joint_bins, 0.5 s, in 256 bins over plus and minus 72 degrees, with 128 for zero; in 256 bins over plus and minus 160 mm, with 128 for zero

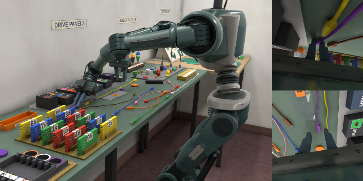R joints 85 7 -99 69 84 -88 -29, 513 -31 874, 0 -16 -99, 100 4 0, 34. L joints 80 21 -116 62 62 -92 -43, 557 317 816, 3 71 -70, -100 5 0, 11. Torso joints 392. Base. Camera -245 1430 1282, 40 -88 -28, -90 -42 4

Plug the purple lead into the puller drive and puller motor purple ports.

128 115 121 115 124 118 128 78 131 138 135 136 134 134 122 0 128 128 128 128
